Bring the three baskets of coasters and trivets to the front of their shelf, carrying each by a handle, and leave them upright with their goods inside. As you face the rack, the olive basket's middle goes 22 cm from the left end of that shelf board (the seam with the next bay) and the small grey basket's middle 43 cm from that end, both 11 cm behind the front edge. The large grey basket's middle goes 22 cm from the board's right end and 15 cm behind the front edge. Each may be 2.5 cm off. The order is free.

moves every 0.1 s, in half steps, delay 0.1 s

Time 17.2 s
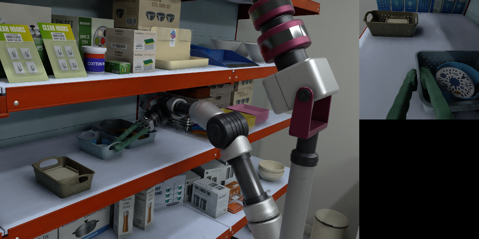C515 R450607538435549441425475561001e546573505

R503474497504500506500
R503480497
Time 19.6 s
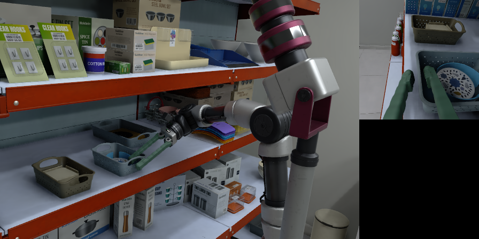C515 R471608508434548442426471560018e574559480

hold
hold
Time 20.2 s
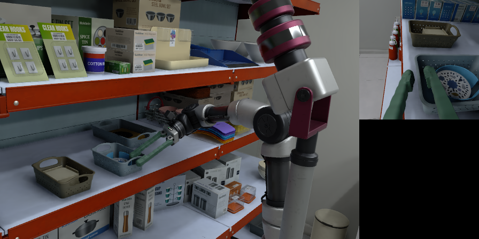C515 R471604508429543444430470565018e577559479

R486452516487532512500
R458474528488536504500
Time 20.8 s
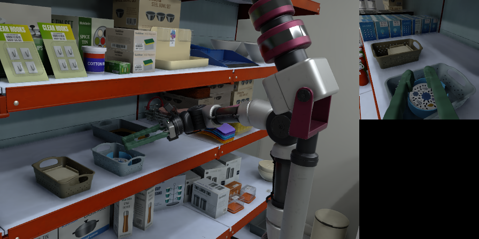C515 R460594518410531470462476589018e584558474

R457492551490540503500
R463492553492540504500
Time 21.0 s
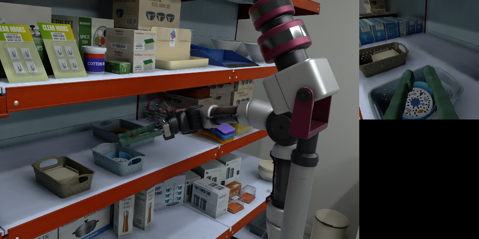C515 R455594523406530482475479595018e584558474

R469492553492540504500
R473492554492540504500
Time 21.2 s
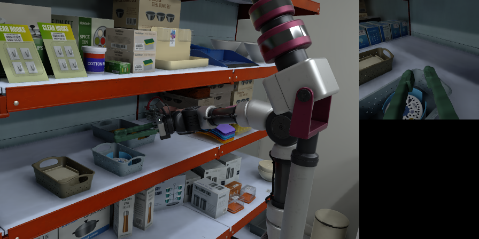C515 R451593529404529495489482598018e583558474

R478492556492540504500
R482492557492540504500
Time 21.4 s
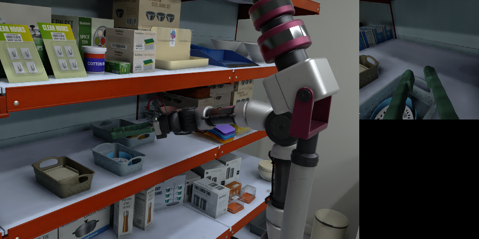C515 R448592535404528508504485599018e583558474

R487492555492538504500
R493492555494538504500
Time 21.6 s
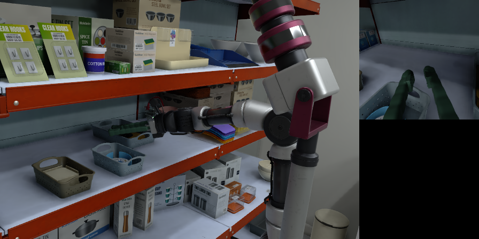C515 R446592542406527520518489598018e582558474

R497492556494540504500
R499496551494538504500
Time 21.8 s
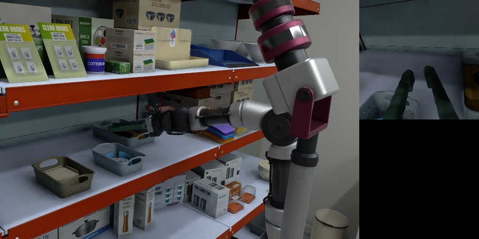C515 R445591548409526533532492594018e580558474

R503500535495528502500
R506502519497518501500
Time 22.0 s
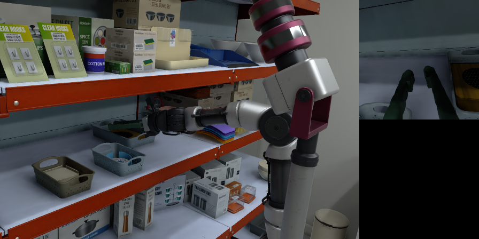C515 R445591554414526544544494590018e578558475

R507504511497512501500e449506507
R506506506497512501500e446506502
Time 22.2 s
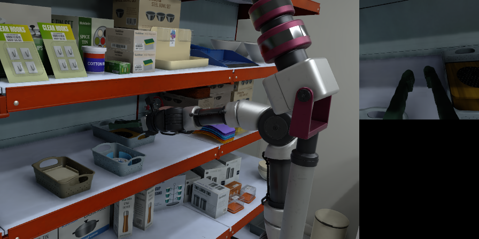C515 R445591556416527548549496587018e578558475

R504504501497512501500e444508495
R506502500499512502500e443508488
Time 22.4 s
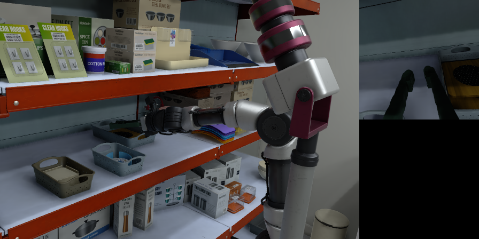C515 R445591558419527551552497585018e577558475

R512500502499514502500e438508476
R514498507499518504500e425512455
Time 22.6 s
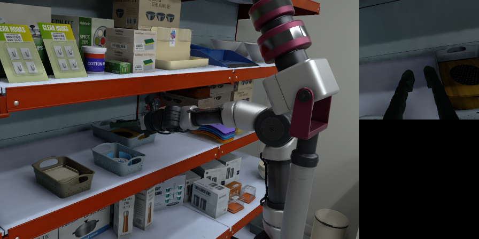C515 R446591560421528554556498583018e575559474

R513498507500522506500
R515498512502526507500
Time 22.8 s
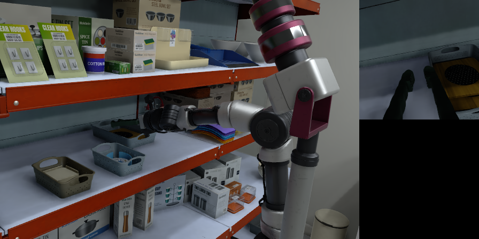C515 R446591563424527559562500579018e572559471

R524498528500534506500
R532500541496540505500
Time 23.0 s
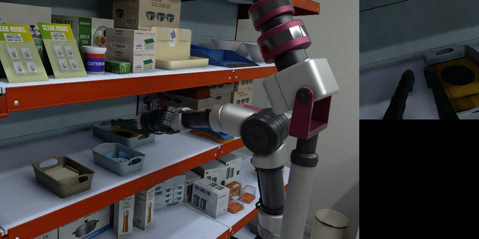C515 R447590565430526567569502572018e565561463

R530502536496540505500e405534481
R532498530497540508500e408536489
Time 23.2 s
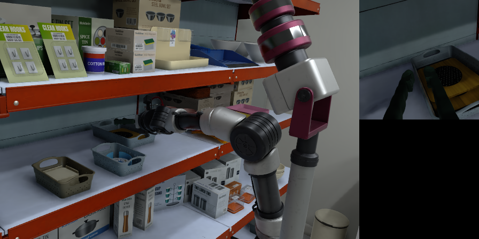C515 R449591571440526575579505561018e557563458

R533498526497540508500e415536500
R532500524495540507500
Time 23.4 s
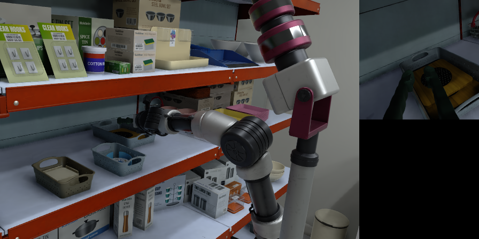C515 R452591574451526583587508549018e551566454

R533502520495540507500
R533502514497538508500e427534521
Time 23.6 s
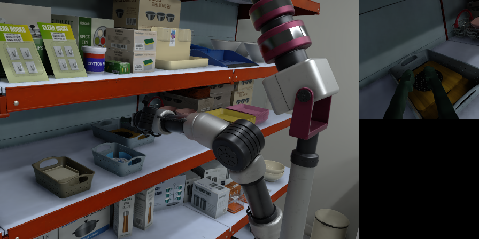C515 R455591578463527589593511535018e545568453

R533502509497538508500
R536502506497538508500e430534531
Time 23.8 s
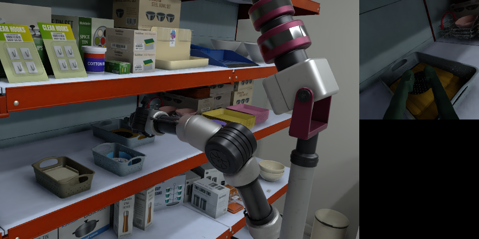C515 R458592580475527593597514522018e541571453

R534504501497538508500e430536531
R534502495497538509500e429540532
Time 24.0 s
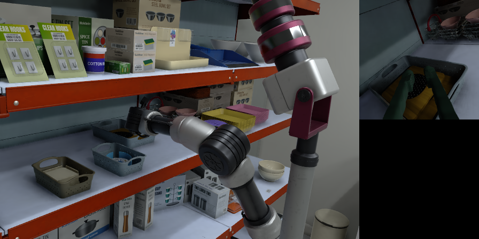C515 R462593581488528595598517508018e537572454

R533504490497538509500e430542537
R531504485499538508500e430544541
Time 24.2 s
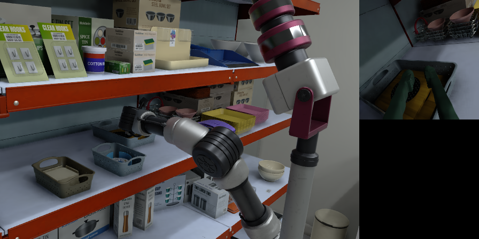C515 R465593581500530595598521494018e533574455

R527504482499538508500e432544548
R527504478499538508500e432546548
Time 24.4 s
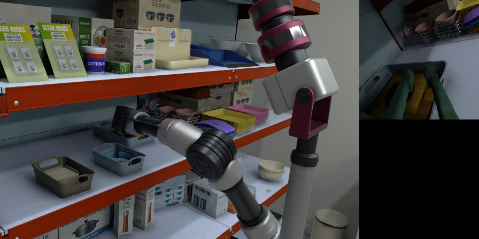C515 R468594579512530594595524480018e529577457

R526504475499536508500e432548548
R522502474499532508500e437548548
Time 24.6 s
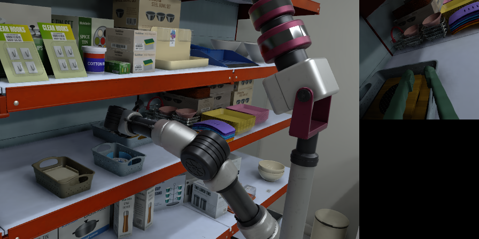C515 R470595577524532592591527467018e526579460

R515502480500522506500e445544542
R511500487501512503500e454540535
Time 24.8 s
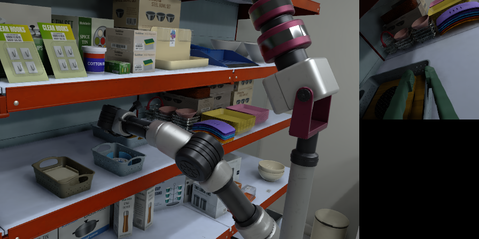C515 R471595575533533588586529457018e522581462

R508498490502506501500
hold
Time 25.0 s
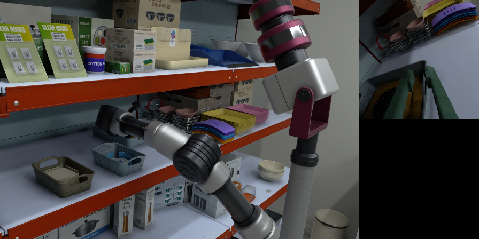C515 R472596574536533587584530454018e521582463

hold
hold
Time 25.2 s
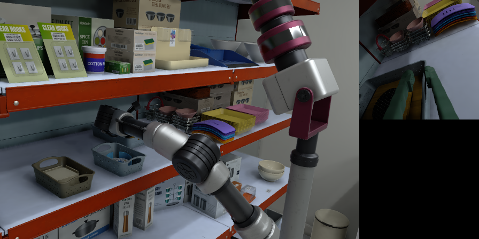C515 R472596574536533587584530454018e521583463

hold
hold
R506496496
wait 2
R503502497496506501500e459534549
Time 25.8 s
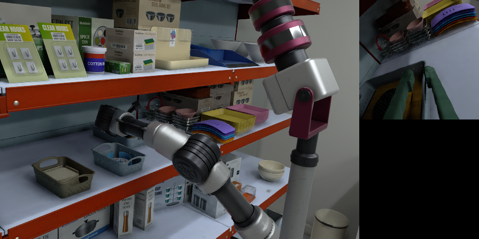C515 R472596574536533587584530454018e521583463

R503508499489512500500e450544576
R502524505484518503500e446552593
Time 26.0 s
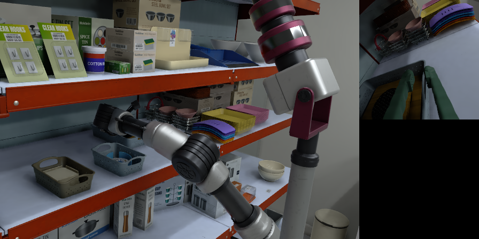C515 R472596574539535585582529451018e520583465

R504536508483518507500e447558598
R506538506485512507500e458550583
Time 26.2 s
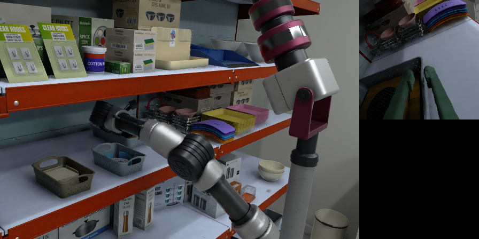C515 R472599575544541580578527444018e517585472

R509540505488508509500e470542568
R508526503493504508500e475534555
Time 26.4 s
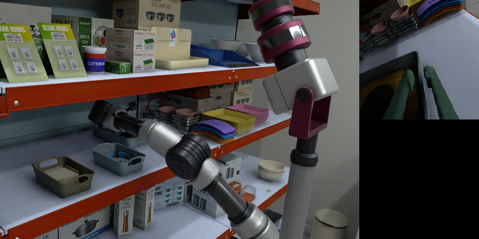C515 R472604577546546576575525439018e516587477

R506516500496502505500e473534546
hold
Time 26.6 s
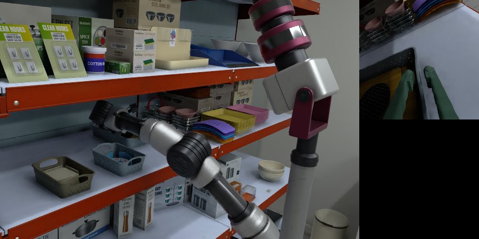C515 R472606577545549574574526438018e517587480

hold
R506498496
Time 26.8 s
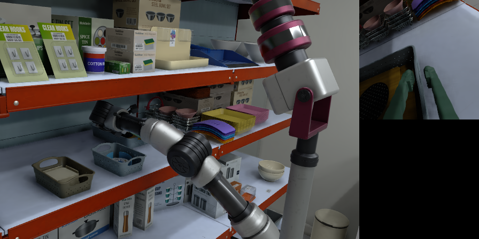C515 R472607577545550574573526437018e517587481

R506498496500500500482
hold
hold
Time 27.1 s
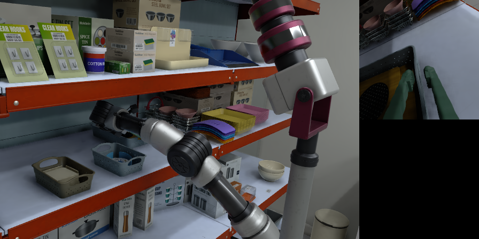C515 R472607577545550574573526437017e517587481

hold
hold
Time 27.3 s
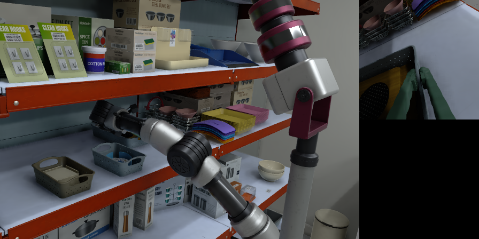C515 R472607578545550574574525437000e517587481

hold
R506496496
R506488496
R506480496504500506500
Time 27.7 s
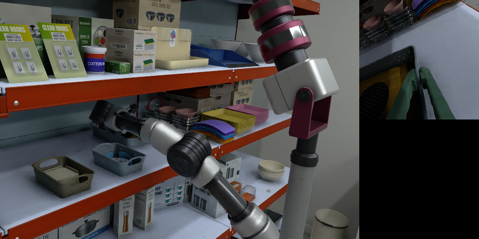C515 R472607578546550574574525437000e517587481

R506472496507500509500
R504474495509500510500
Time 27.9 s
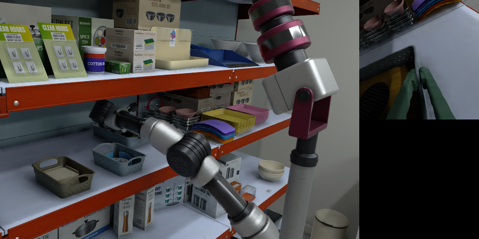C515 R472606578545550574573526437000e517587482

R504482495508500507500
hold
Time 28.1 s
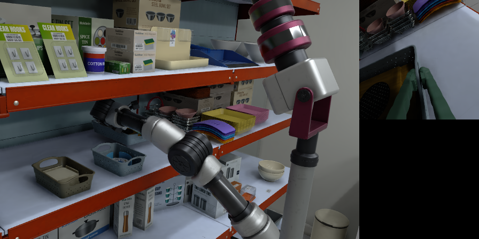C515 R472603578544550575573529438000e518586482

hold
R506496494503500503500
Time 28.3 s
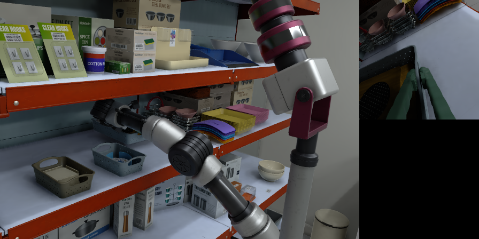C515 R472602578544549575573530438000e518586481

hold
hold
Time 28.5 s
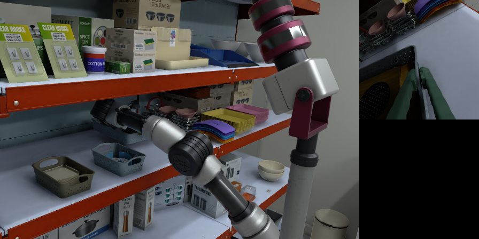C515 R472602578543549575572530438000e518586481

R514496490
R524496481
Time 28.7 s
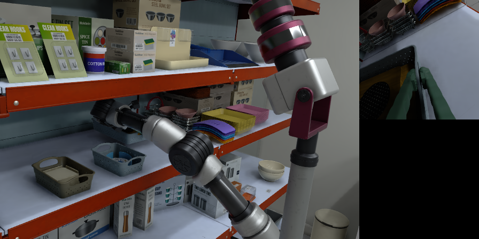C515 R472602577543549575572531438000e518586481

R542496466
R559494453
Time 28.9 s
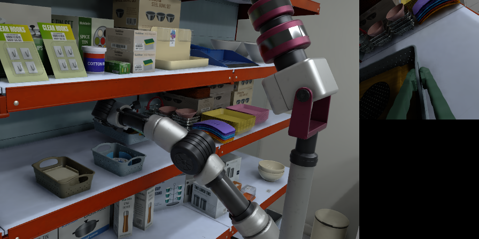C515 R474603576544549575572531438000e520583479

R574494445502498501500
R583494444
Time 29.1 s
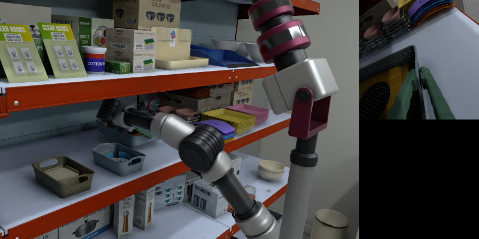C515 R479603572543549576573531439000e527578474

R586494448
R591494453499500502500
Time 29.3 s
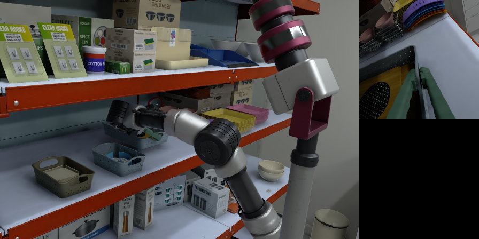C515 R488603566542549576574531440000e537571469

R588494467
R581496482500502500500
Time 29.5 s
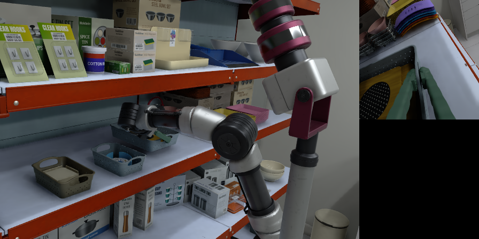C515 R497603562542549577574530440000e549565467

R563508490500502500500
R542518494
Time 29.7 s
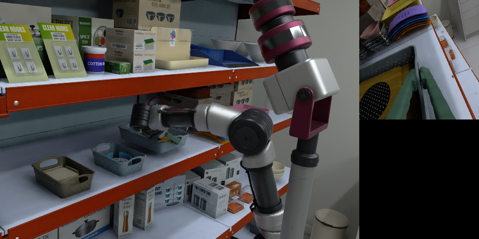C515 R506603560542549576574530440001e558562468

R523518495
R510514495500500500512
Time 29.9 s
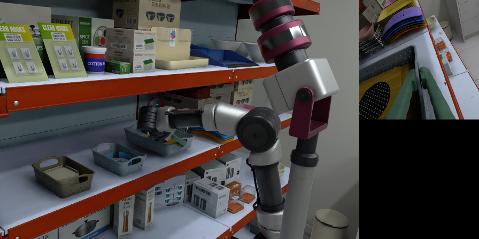C515 R510605560542550576574529440001e562561469

R504506495
hold
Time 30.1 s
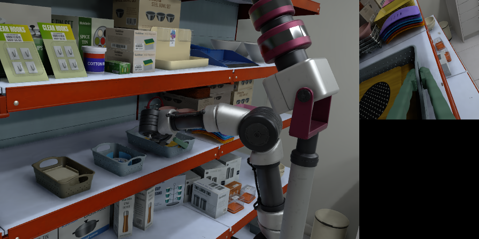C515 R511607560542550576575528440003e563561469

hold
hold
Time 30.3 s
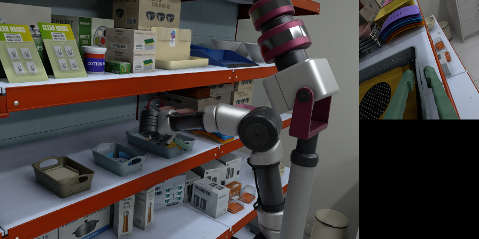C515 R511607560542550576575529440018e563561469

hold
R505486493503500497500
R506468489507498492500e454512486
